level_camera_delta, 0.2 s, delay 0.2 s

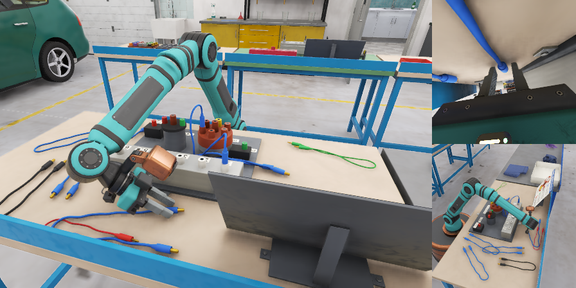R -124 478 496, 77 64 2, -2 0 100, 30. Base. Camera 485, 0 50 87, 100 0 0

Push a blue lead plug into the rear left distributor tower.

R500501500500500500470
